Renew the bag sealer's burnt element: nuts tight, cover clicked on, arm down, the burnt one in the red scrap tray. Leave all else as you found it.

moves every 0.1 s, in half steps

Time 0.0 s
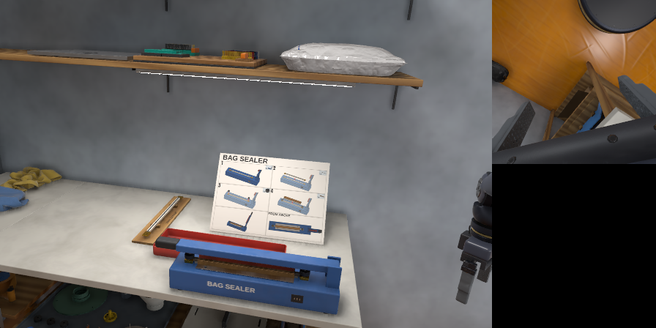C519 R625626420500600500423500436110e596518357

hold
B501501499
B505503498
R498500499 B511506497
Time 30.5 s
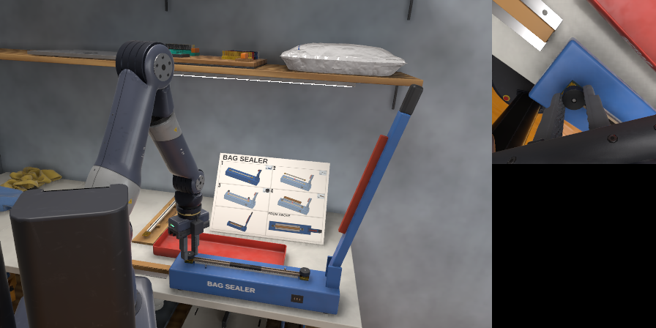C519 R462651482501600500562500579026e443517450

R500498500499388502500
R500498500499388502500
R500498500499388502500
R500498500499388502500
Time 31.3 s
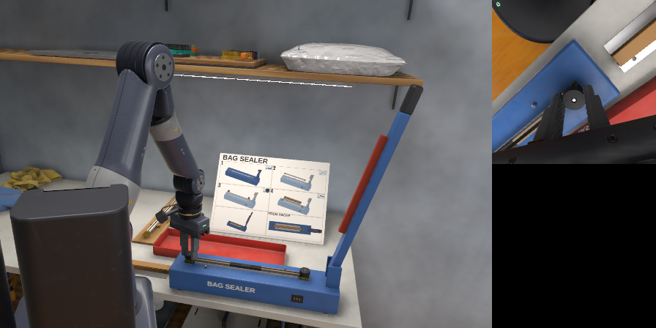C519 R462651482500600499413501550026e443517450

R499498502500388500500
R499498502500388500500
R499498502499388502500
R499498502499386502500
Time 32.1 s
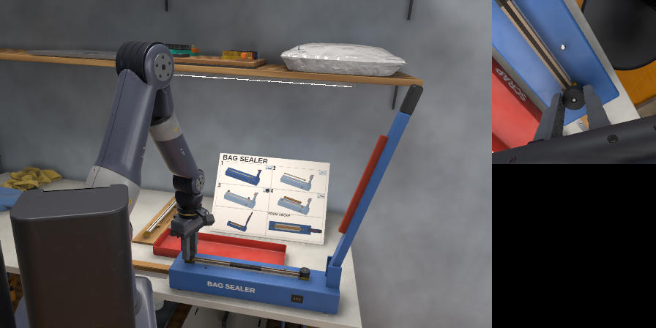C519 R462651482501600500462500407026e443517450

R499498502499388502500
R499498502499412502500
R499498502499458502500
hold
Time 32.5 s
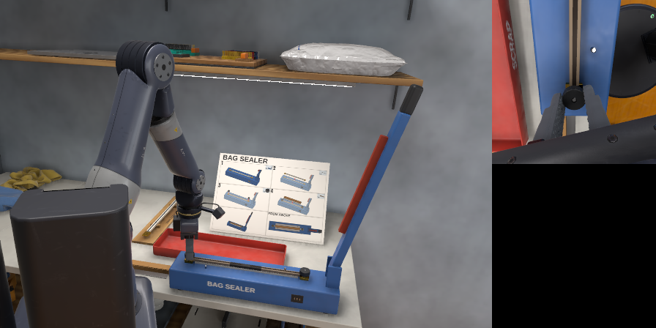C519 R462651482500600500512500401026e443517450

hold
R499498502500500500510
R499498502500500500508
R498500499
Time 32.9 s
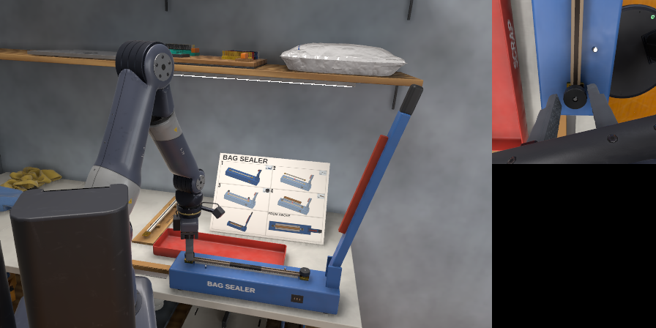C519 R462651482500600500513500401034e443517450

hold
R499500497500508500500
R500500500500548500500
R500500500500590500500
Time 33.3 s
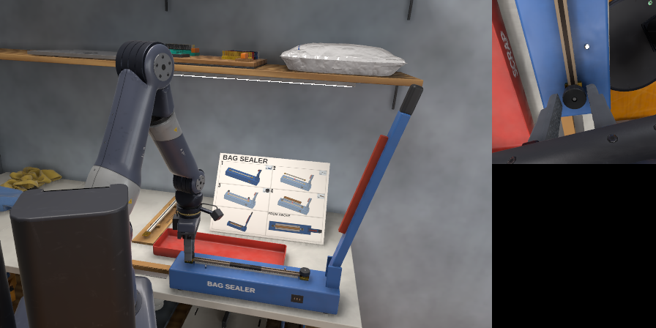C519 R462651482500600500487500401034e443517450

R500500500500610500500
R501498498498612499500
R500498500498612499500
R500500500501612498500
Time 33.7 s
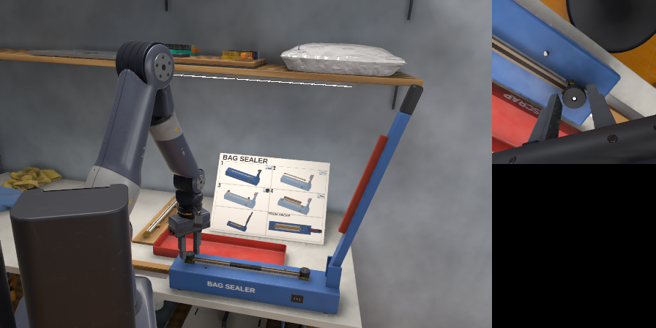C519 R462651482500600499417500444034e443517450

R498500499501612498500
R499500497500614500500
R500500500500612500500
R502500501500612500500
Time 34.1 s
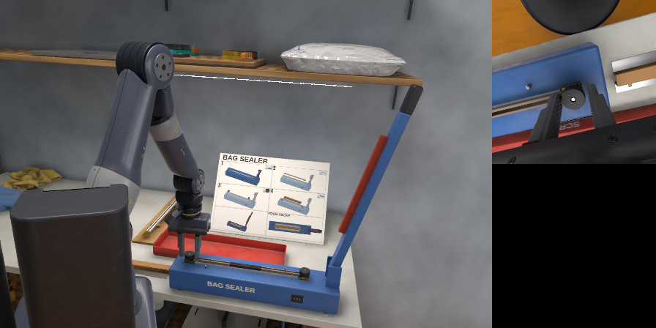C519 R462651482500600499403500526034e443517450

R500498500501612498500
R501498498501612498500
R498500499500612500500
R500500500500612500500
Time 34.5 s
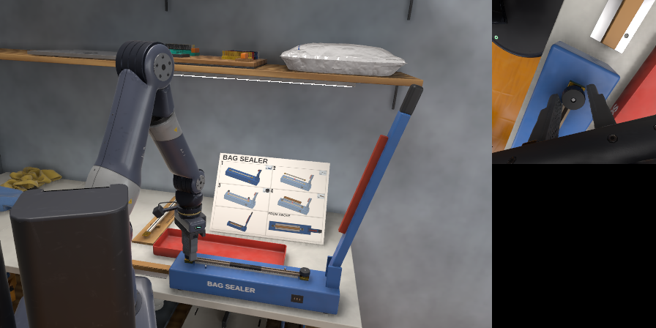C519 R462651482500600499457501590034e443517450

R500500500500612500500
R500500500501612498500
R500500500501612498500
R500498500500612500500
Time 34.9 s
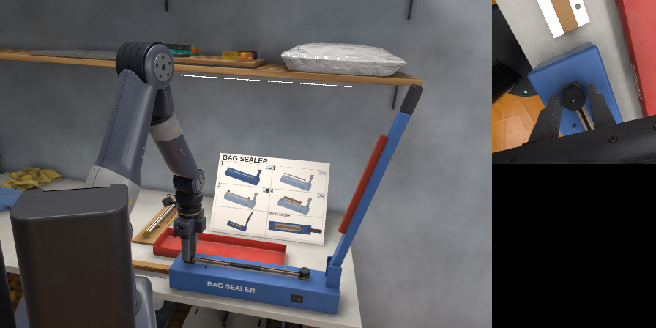C519 R462651482500600500539500592034e443517450

R501498498500612500500
R501500498501612498500
R498500499501614498500
R498500499500612500500
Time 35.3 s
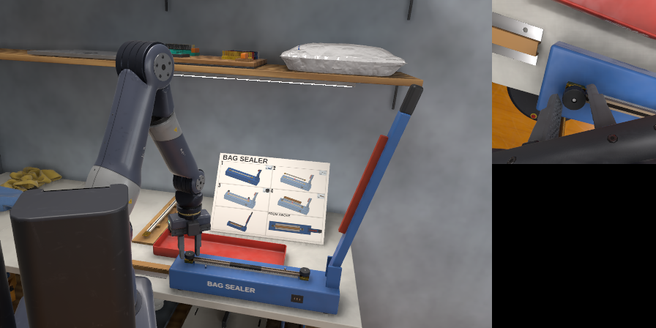C519 R462651482500600500595500531034e443517450

R500500500500612500500
R500500500500606500500
R500498500500564500500
R500498500500522500500
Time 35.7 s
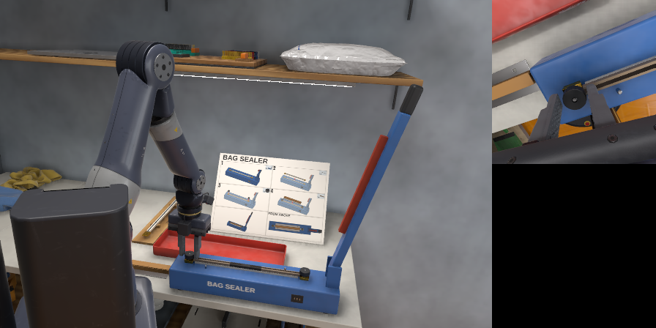C519 R462651482500600500596500471034e443517450

hold
hold
R500500500500500500465
hold
hold
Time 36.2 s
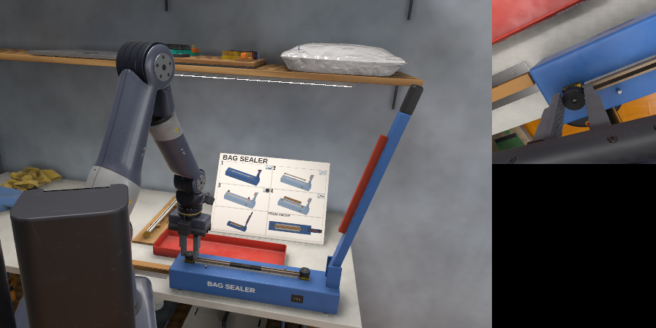C519 R462651482500600500595500470027e443517450

hold
hold
hold
R498500499500474500500
R498500499500428500500
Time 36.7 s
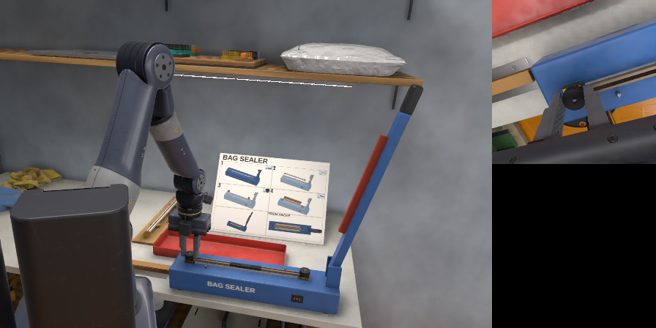C519 R462651482500600500599500485027e443517450

R498500499500398500500
R499500497500388500500
R501500498500388500500
R501500498500388500500
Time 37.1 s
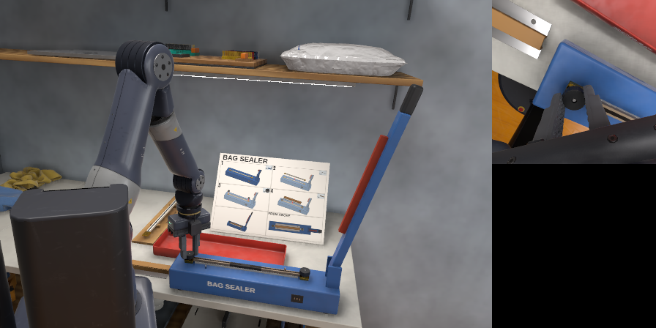C519 R462651482501600500577500564027e443517450

R501500498499388502500
R500500500499388502500
R500500500499388502500
R502500501499388502500
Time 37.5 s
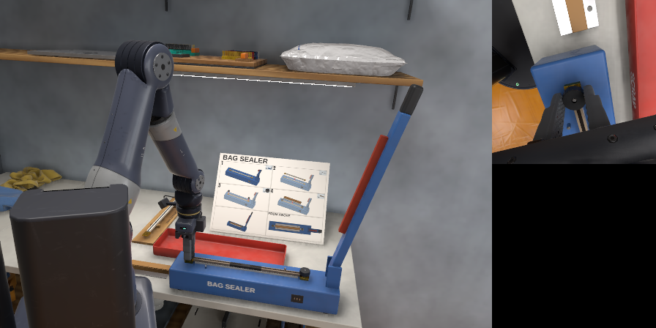C519 R462651482501600500502500600027e443517450

R502500501499386502500
R502500501499388502500
R502500501500388500500
R502500501500388500500
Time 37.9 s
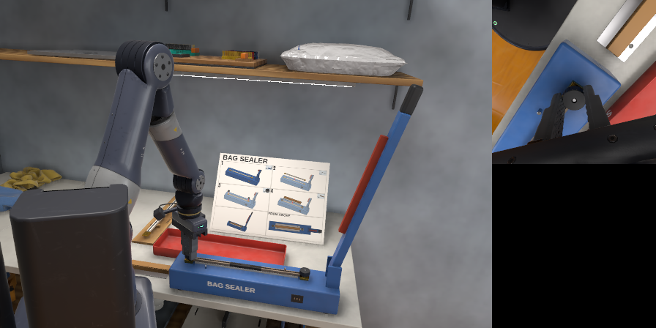C519 R462651482500600500426500567027e443517450

R501500503500388500500
R501500503500388500500
R501500503499388502500
R501500503499386502500
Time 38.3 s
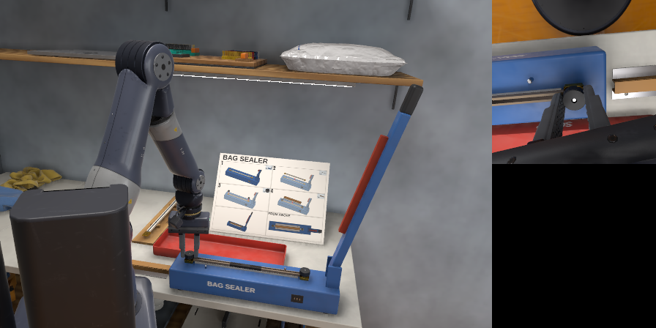C519 R462651482501600499401500488027e443517450

R499500502499388502500
R499500502499388502500
R499500502499386502500
R499500502499386502500
